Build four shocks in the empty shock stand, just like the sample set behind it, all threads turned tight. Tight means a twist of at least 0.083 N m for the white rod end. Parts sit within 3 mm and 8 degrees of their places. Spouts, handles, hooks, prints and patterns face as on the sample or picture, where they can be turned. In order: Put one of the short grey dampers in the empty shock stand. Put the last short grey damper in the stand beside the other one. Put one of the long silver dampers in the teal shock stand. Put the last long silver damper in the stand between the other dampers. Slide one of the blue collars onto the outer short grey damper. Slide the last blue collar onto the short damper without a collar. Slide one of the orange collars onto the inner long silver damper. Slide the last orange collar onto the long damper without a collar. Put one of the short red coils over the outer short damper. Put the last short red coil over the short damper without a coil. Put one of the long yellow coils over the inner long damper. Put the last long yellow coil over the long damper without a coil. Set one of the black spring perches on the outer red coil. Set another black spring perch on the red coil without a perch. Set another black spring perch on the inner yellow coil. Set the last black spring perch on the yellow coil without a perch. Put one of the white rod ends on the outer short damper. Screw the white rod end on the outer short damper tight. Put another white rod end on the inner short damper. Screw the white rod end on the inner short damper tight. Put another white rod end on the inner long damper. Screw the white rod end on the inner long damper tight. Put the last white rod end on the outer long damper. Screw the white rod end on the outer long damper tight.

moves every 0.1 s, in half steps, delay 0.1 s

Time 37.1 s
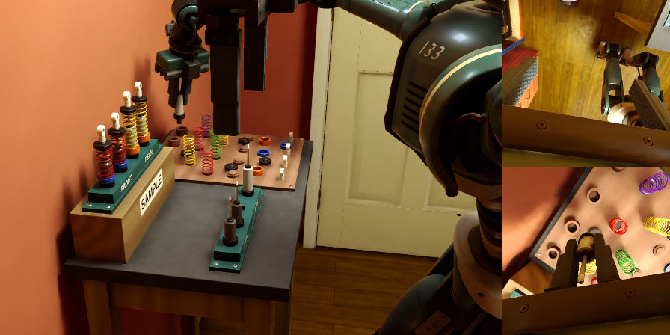C526 R460603548483597520575500566019e541537557 L499541368500600500519500598110e555512326

R542492393e499470488
R542498393e493474483
R542504393500500500500
R545508393
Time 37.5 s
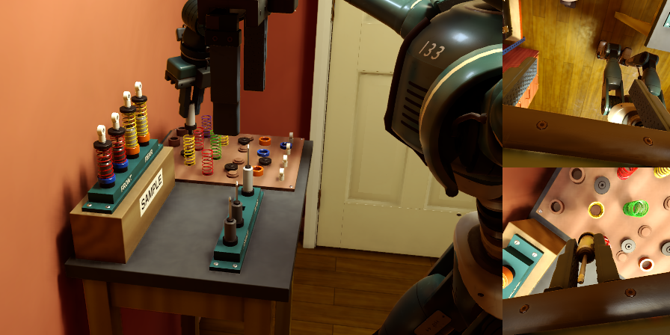C526 R470601526483597519575500566019e541531555 L499541368500600500519500598110e555512326

R549510397
R552516401
R554520402
R557526404
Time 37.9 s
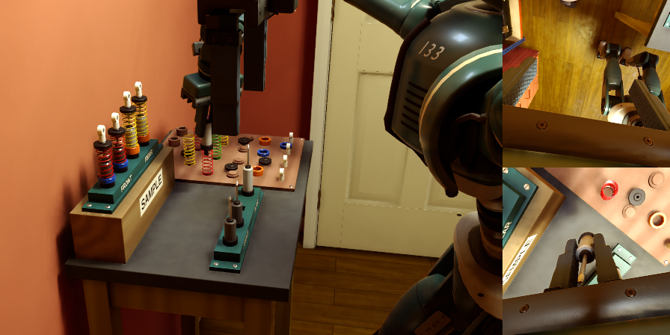C526 R480604504483597520575500566019e537528550 L499541368500600500519500598110e555512326

R560528407500500500500e470490455
R560532416
R553534429
R540532449
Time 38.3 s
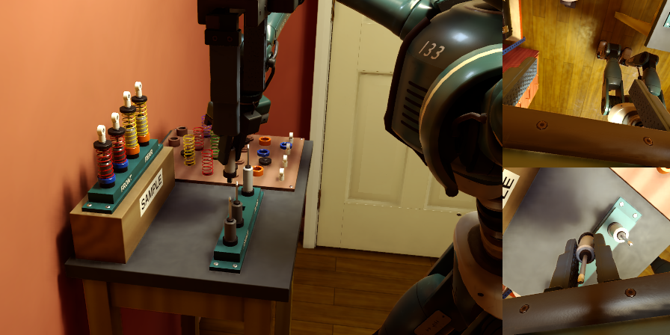C526 R493610486483596520575500566019e531527540 L499541368500600500519500598110e555512326

R526526468
R512516486
hold
hold
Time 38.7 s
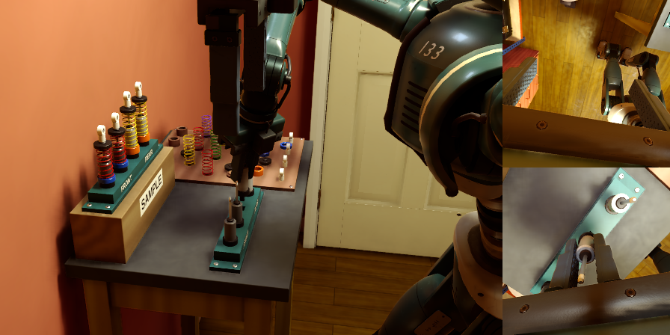C526 R498614480483597519575500566019e527529535 L499541368500600500519500598110e555512326

hold
R500512500
R500524500
R500530500
R500526500
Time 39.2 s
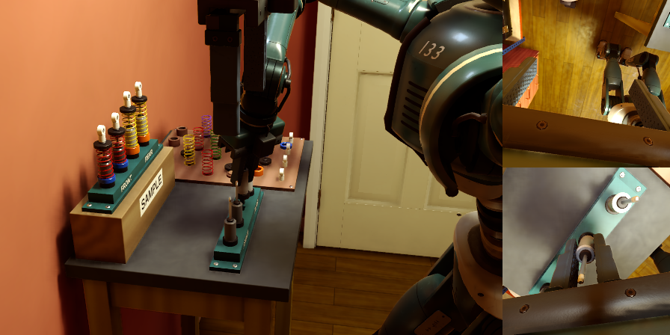C526 R498617480483597519575500566019e526531535 L499541368500600500519500598110e555512326

R500524500
R500520500
R500512500
hold
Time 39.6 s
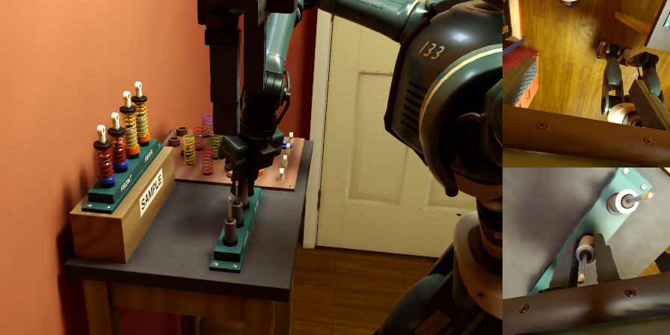C526 R498622480483597519575500566019e525534534 L499541368500600500519500598110e555512326

hold
R500500500500500500517
hold
hold
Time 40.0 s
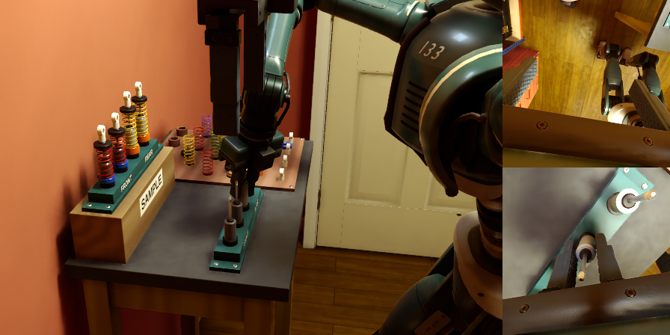C526 R498622480483597519575500566027e525534534 L499541368500600500519500598110e555512326

hold
R500490500
R500474500
R499450502498500499500
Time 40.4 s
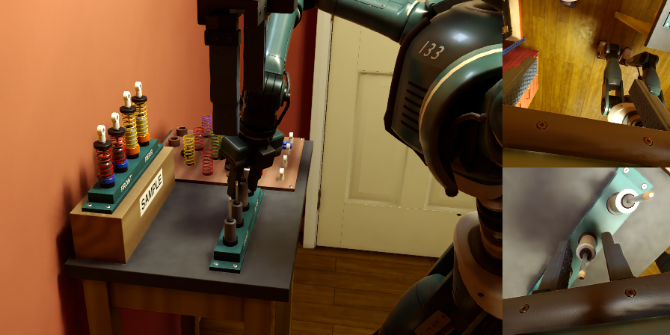C526 R498621480483597519575500566036e525534534 L499541368500600500519500598110e555512326

R497428505495500497500
R495414518494500495500
R493412535494500495500e544458541
R495428552496500495500e548470550
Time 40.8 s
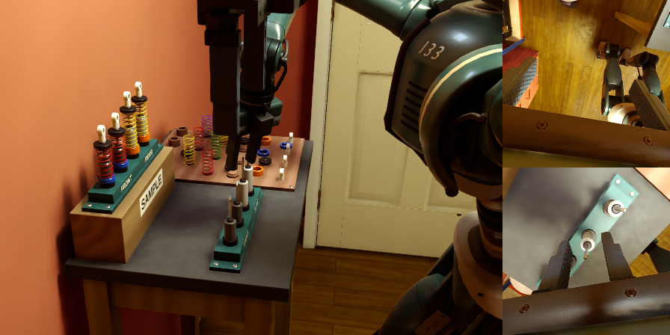C526 R497606483485598516575500566036e530527539 L499541368500600500519500598110e555512326

R500448570496500495500e553488562
R510478584494500495506e559506572
R516502594494500495500
R521522597494500495500
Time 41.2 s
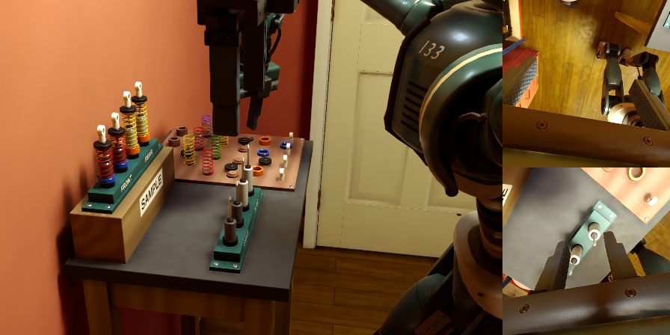C526 R497597498488599512575501566042e541524552 L499541368500600500519500598110e555512326

R524534596495500493500
R523540593495500493500
R521544593496500495500
R520546592496500495500e565536543
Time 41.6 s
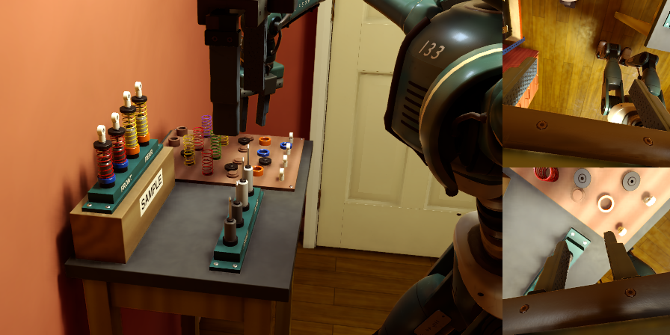C526 R502604518492599508575501566042e555532566 L499541368500600500519500598110e555512326

R519546589494500495500e561532534
R520548587494500495500e556530527
R519550589494500495500
R519550584496500495500
